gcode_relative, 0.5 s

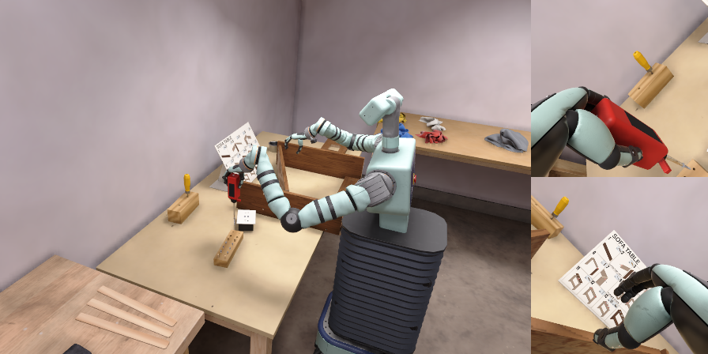R 546 -220 1009, 25 0 -97, 97 0 25, 48, tips 13 9 104, 18 70 106, 3 70 105. L 646 235 1007, 9 -2 -100, -100 -1 -9, 36, tips 13 -15 105, 18 -64 105, 3 -64 105. Base. Camera 11 1460 1787, 33 -82 -47, -92 -39 4

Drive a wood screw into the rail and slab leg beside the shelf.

T1 G91 G1 X-3.7 Y0.3 Z2.0 A0.0 B0.0 C0.0 S48.1
T2 G91 G1 X-3.6 Y0.3 Z2.3 A0.0 B0.0 C0.0 S21.7
T2 M100 (index) -0.5 -0.5 0.9
M100 (base) -107.6 -3.5 0.2
